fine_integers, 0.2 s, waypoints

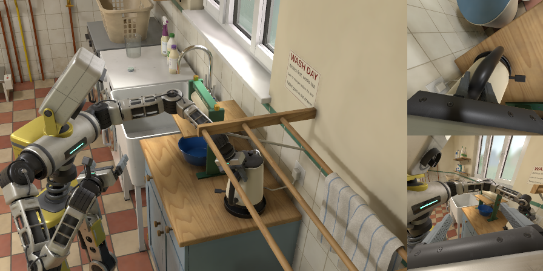R 309 -66 427, -27 96 -7, 90 27 35, 110. L 628 335 198, 43 21 -88, -90 5 -42, 24. Camera 1100 -1025 1337, -36 76 -55, 89 45 3
30886,-6602,42741,-8172,-16033,-12357,11000,62754,33526,19788,-18772,18923,-2169,2369

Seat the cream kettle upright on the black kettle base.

30770,-6689,42742,-8157,-16035,-12367,11000,63018,33486,20018,-18605,18948,-1996,1346
